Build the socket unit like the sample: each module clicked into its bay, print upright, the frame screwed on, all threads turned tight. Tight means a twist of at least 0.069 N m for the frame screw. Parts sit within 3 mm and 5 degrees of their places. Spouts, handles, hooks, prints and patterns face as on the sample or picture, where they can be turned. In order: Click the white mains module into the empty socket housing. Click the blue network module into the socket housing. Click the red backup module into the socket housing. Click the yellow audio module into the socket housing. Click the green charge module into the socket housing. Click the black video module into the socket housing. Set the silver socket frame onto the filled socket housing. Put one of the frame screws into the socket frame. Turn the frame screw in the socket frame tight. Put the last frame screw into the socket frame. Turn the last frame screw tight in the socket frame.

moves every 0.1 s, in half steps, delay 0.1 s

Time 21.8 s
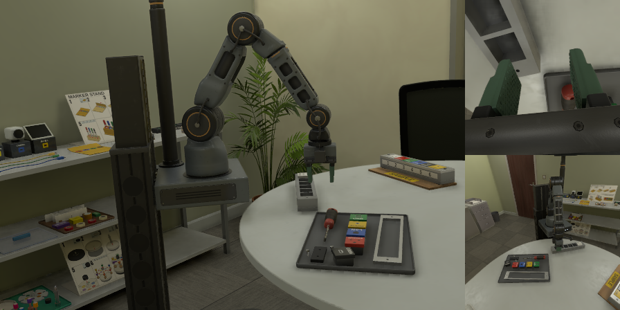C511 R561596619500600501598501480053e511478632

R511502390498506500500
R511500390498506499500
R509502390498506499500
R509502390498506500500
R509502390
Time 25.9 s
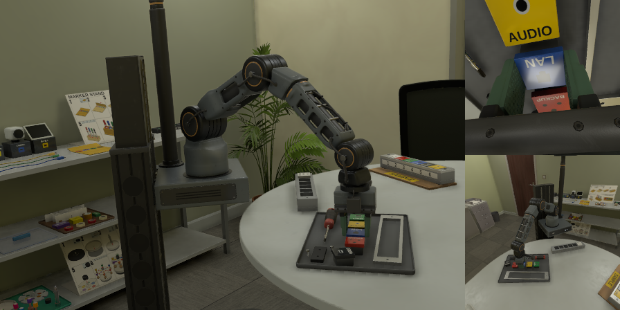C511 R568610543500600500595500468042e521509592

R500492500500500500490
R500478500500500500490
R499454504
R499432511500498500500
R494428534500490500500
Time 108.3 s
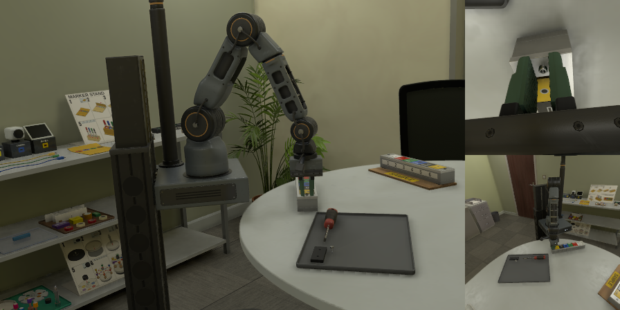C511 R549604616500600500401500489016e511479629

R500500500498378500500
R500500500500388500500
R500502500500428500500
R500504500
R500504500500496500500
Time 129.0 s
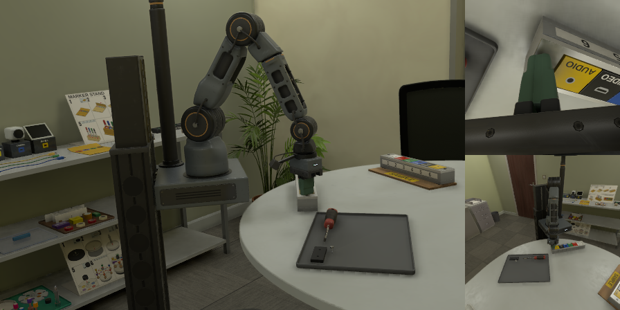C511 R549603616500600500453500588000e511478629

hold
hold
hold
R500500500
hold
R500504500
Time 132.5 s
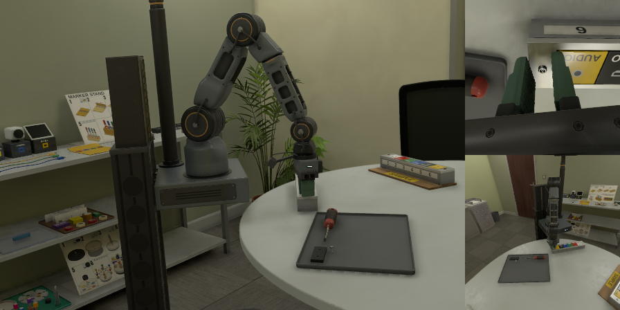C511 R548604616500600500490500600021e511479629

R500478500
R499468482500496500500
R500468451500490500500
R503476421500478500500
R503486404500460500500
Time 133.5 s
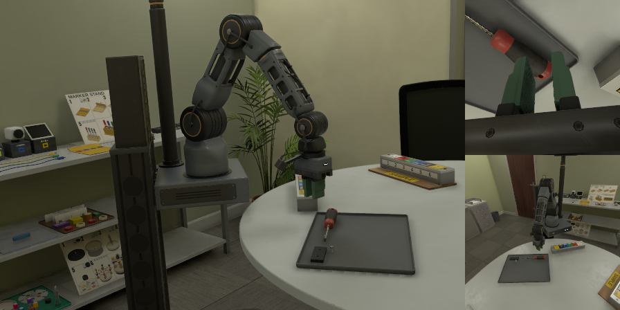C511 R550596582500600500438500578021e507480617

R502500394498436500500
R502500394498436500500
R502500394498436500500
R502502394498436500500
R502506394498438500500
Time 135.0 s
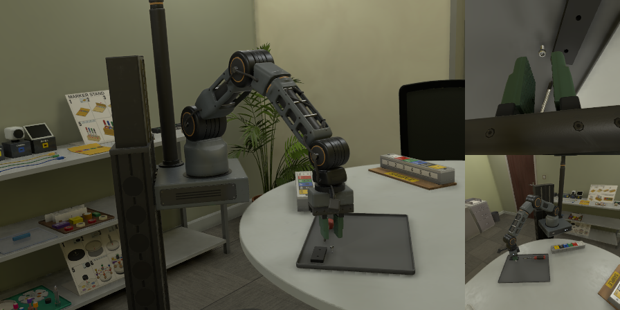C511 R551605531500600500400500492021e512505588

R500518500
R500526500
R500526500500500498500
R502524500
R500518500
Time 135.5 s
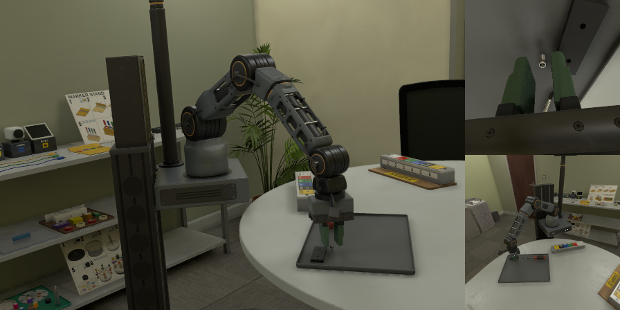C511 R551611531500600500400500492021e513509586

R500510500
hold
hold
R500500500500500500486
hold
hold
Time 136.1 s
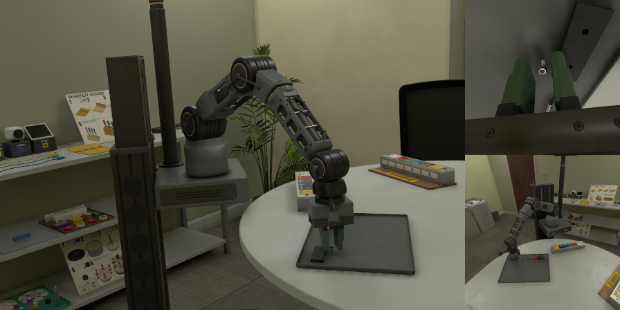C511 R551613531500600500400500492018e513509586

hold
hold
hold
R500496500
R500482502
R500464502
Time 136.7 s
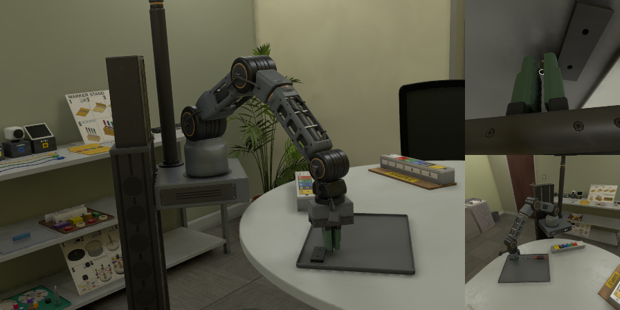C511 R551612531500600500400500492008e513508586

R501440510
R500424525500496500500
R502430555500490500500
R503448584500482500500
R505470602500472502500
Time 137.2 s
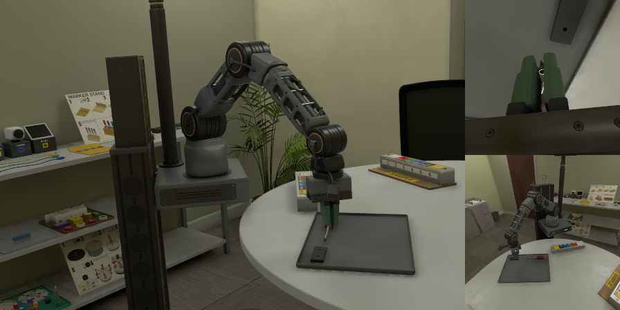C511 R551596540501600500401501487008e509494596

R505486610500466502500
R506496612500462500500
R506500612500458500500
R505502610500458500500
R505502610502458500500
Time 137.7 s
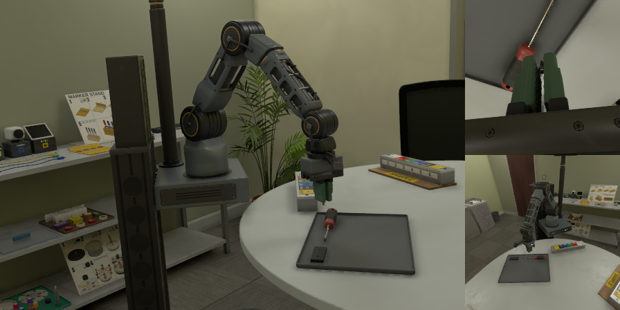C511 R552593569500600499411500454008e508482612

R506500612502458501500
R506500612500458502500
R506502612500458500500
R506502612502458500500
R506500612502460500500
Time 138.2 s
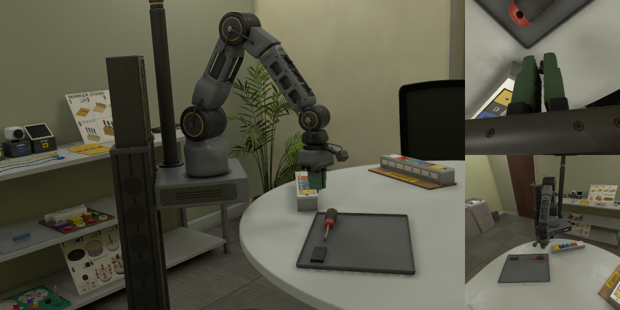C511 R553593598500600499435499424008e506477626

R506500612502460500500
R506500612500458500500
R508502612500458500500
R506500612502458500500
R506500612502458501500
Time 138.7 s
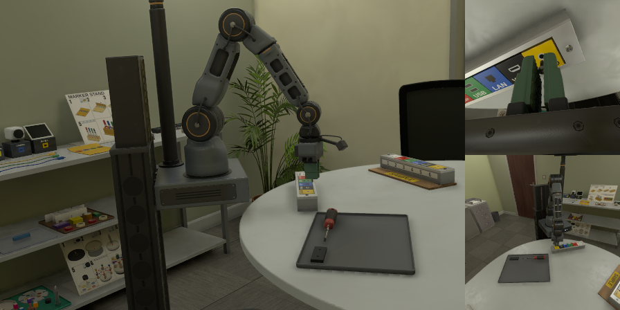C511 R554593628500600499468499405008e505474638

R506500612502458500500
R508502612500460500500
R506500614500460500500
R506500614500460500500
R506502614502462501500
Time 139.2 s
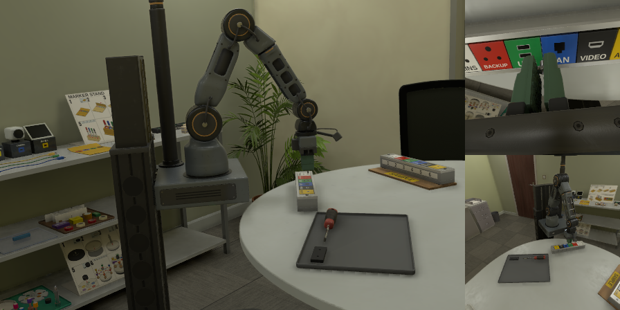C511 R555593658500600499506499400008e505475650

R506504612502468501500
R506506606502478500500
R506508596502486500500
R506514571
R505518544
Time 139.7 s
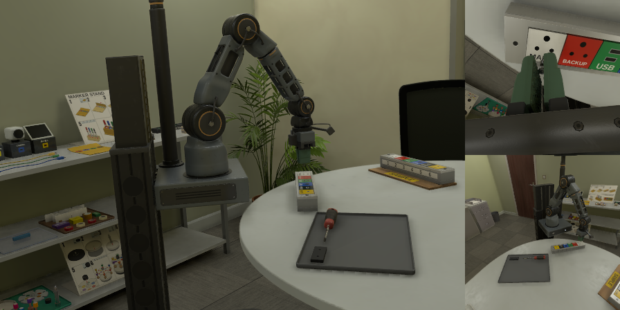C511 R556595685500600499528499404008e509479661

R503512522
hold
hold
hold
R501508498
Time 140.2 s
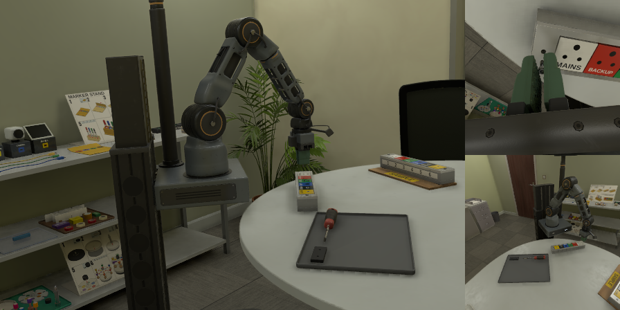C511 R556597689500600500527500404008e510480663

R501514498
R500516498
R500514500
R500510500
R500506500
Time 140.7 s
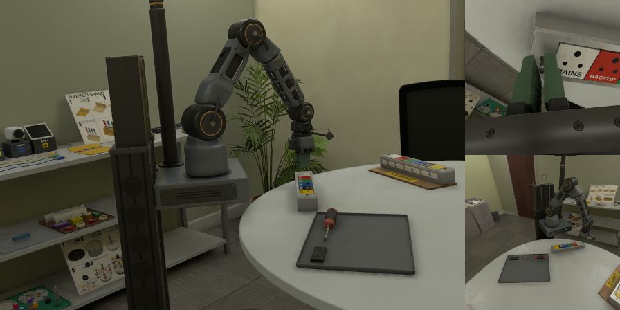C511 R556600688500600500527500404008e512481664

R500504500
R500506500
R500506500
R500506500
hold
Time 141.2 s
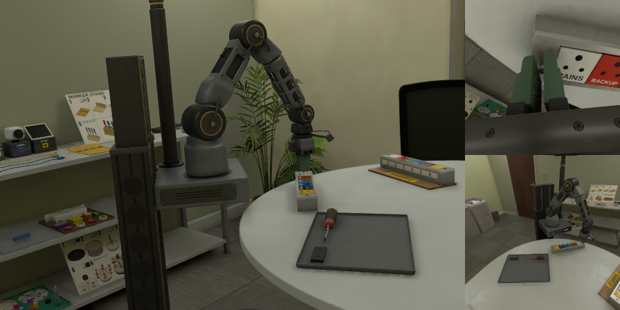C511 R556602688500600500527500404008e513482664

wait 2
R500502500
R500506502
R500510502
R500510500
hold
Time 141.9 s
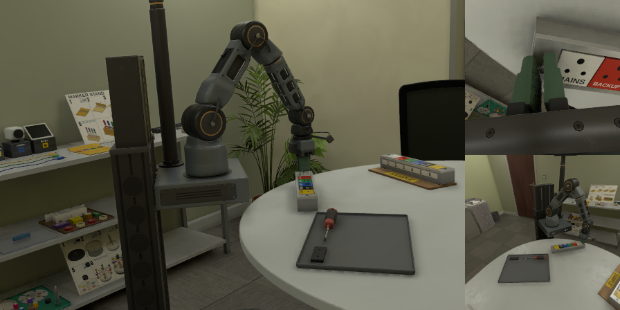C511 R556603688500600500527500404008e514483665

hold
R500502500500550500500
R500502500502598500500
R500502500502620500500
R500502500502622501500
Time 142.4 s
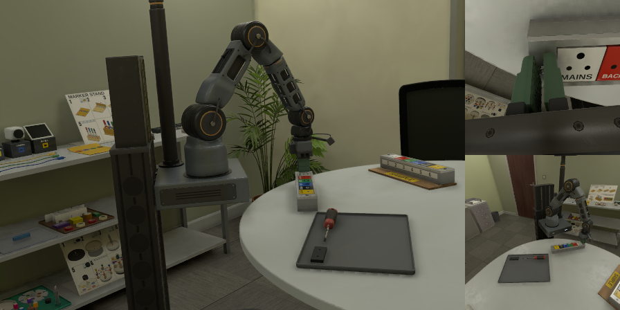C511 R556604688500600500493500400008e515483665

R500502500502622501500
R500502500500622502500
R500502500500622502500
R500502500500622500500
R500502500500622500500
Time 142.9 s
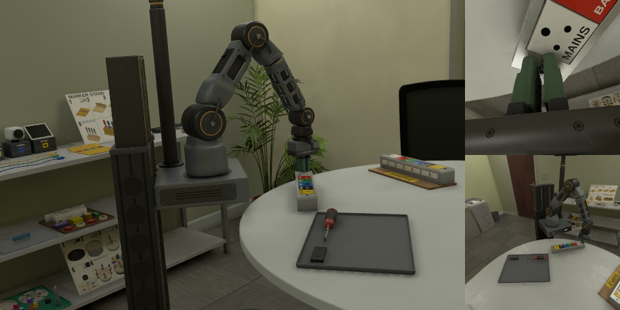C511 R556604688500600500407500463008e515483665

R500502500502622500500
R500502500502622500500
R500502500502622501500
R500502500502622501500
R500502500500622502500
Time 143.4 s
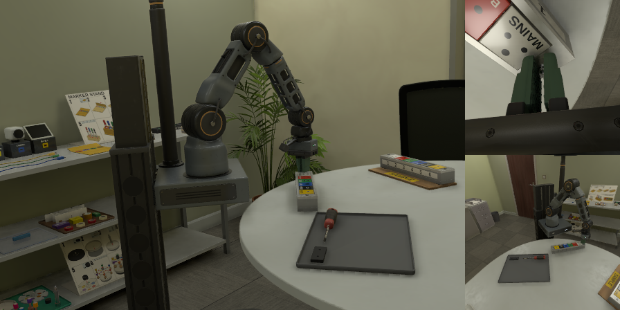C511 R556604688500600500434500575008e515483665

R500502500500622500500
R500502500502622500500
R500502500502622500500
R500502500502622501500
R500502500502620501500
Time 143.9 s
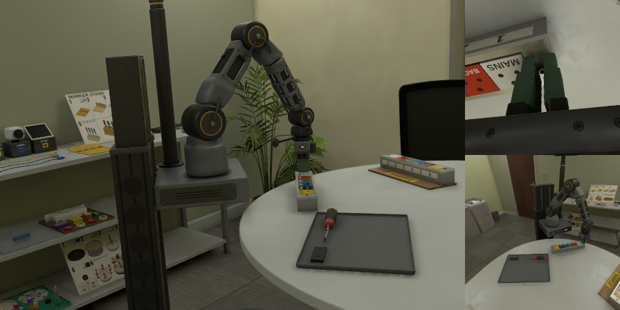C511 R556604688500600500529500596008e515483665

R500502500500620500500
R500502500500622500500
R500502500502622500500
R500502500502622500500
R500502500502622501500
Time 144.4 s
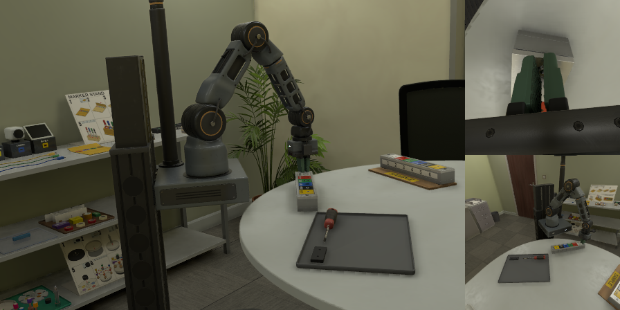C511 R556604688500600500600500505008e515483665

R500502500502622501500
R500502500500614500500
R500502500500572500500
hold
R500502500500504500500
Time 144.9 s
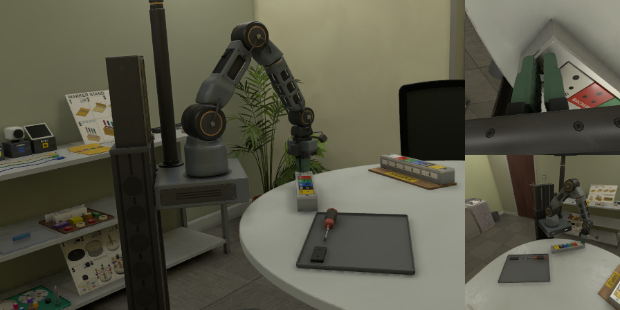C511 R556604688500600500567500426008e515483665

hold
hold
R500502500500498500508
hold
hold
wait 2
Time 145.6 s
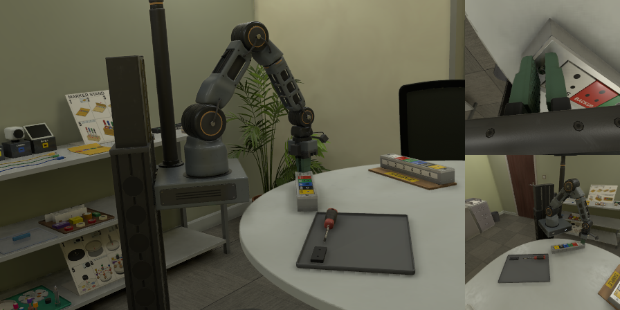C511 R556604688500600500567500426016e515483665

hold
R500498500500492500500
R500498500500450500500
R500498500500406500500
R500498500500384500500
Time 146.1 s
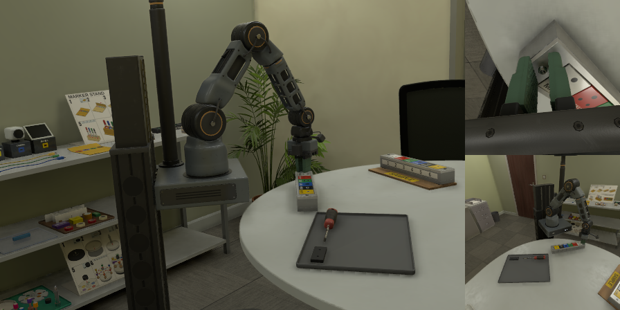C511 R556604688500600500583500444016e515483665

R500500500500378500500
R500500500500378498500
R500500500498378499500
R500500500498378500500
R500500500498378500500
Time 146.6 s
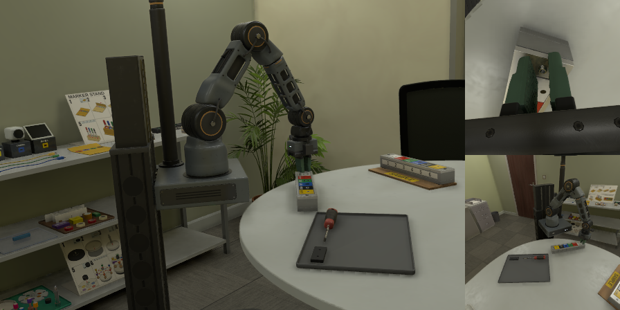C511 R556604689500600500580500560016e515483665

R501500498500378500500
R500500500500378500500
R500500500500380500500
R500500500498380499500
R500500500498378499500
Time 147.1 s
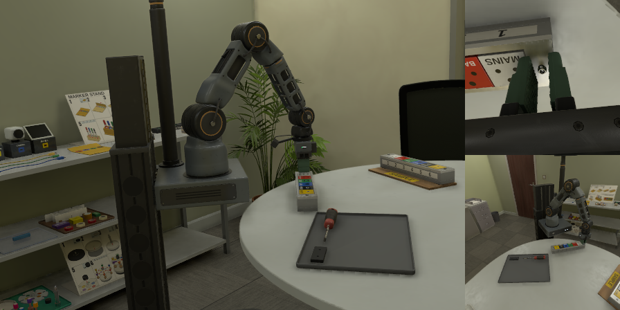C511 R556604688500600500493500600016e515483665

R500500500500378500500
R500500500500378500500
R500500500498378500500
R500500500498378499500
R500500500500378498500
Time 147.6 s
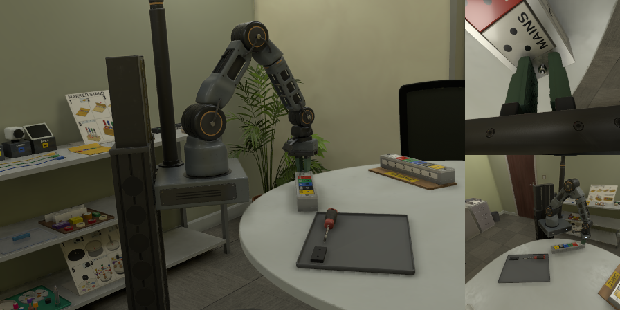C511 R556604688500600500403500526016e515483665

R500500498500378500500
R500500500498380500500
R500500500498380500500
R500500500500378500500
R500500500500378498500
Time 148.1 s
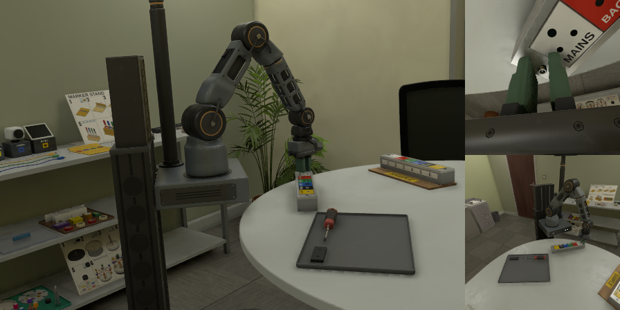C511 R556604688500600500435500424016e515483665

R500500500500378498500
R500498500498378500500
R500498500498386500500
R500500500500428500500
hold
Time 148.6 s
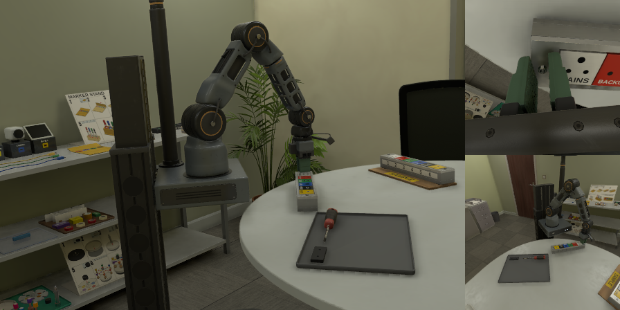C511 R556604689500600500526500403016e515483665

R500500500500496500500
R500500500
R500500500500500500492
hold
hold
hold
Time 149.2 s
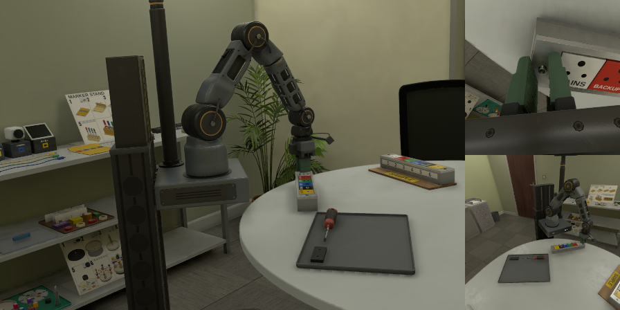C511 R556604688500600500528500404009e515483665

hold
hold
R500500500500508500497
R500500500500550500500
R500500500502596500500
R500500500502618500500
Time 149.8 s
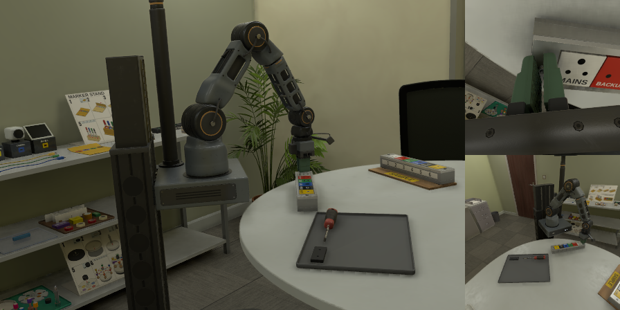C511 R556604688500600500513500401007e515483665

R500500500500622500500
R500500500500620502500
R500500500502620501500
R500500500502622500500
R500500500500622500500
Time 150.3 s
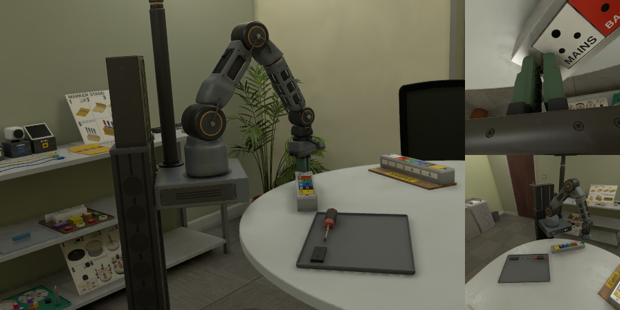C511 R556604688500600500412500453007e515483665

R500500500502622500500
R500500500502622500500
R500500500502622501500
R500500500502622501500
R500500500500622502500
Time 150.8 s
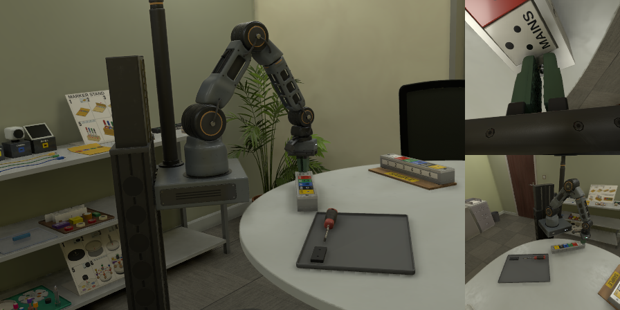C511 R556604688500600500413500549007e515483665

R500500500500622500500
R500500500502622500500
R500500500502620500500
R500500500502620501500
R500500500502622501500
